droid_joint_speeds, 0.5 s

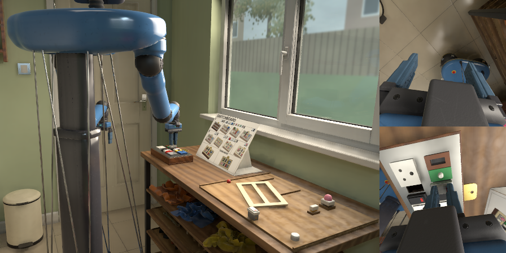R joints -13 40 55 0 -96 -38, 649 -87 84, 0 0 -100, 78 -63 0, 18. L joints 16 20 87 0 -108 -16, 535 350 76, 0 0 -100, 0 -100 0, 94. Torso joints 681. Base. Camera -1106 -829 548, 92 33 -18, 34 -94 2

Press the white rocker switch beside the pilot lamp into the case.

[0.00, 0.02, -0.17, 0.00, 0.15, 0.00, 0.81, 0.00, 0.01, -0.02, 0.00, 0.01, 0.00, 0.00, 0.000, 0.000, 0.000, 0.000]
